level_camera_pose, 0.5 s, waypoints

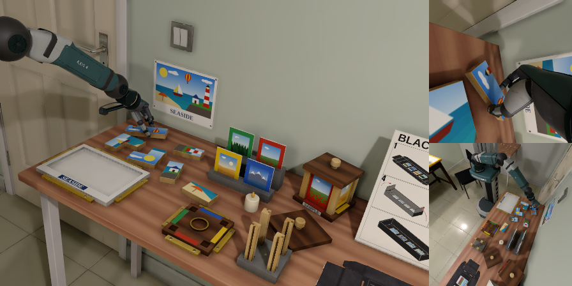R -158 639 1231, 47 88 -5, 10 0 100, 27, tips 15 17 124, 15 74 125, 6 45 63. Base. Camera 664, 5 48 88, 99 -11 0
R460660558547588495510500600027t500500500i500500500m500500500 B500500500

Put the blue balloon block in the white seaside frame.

R459647552522597489535503594012t501514498i502487497
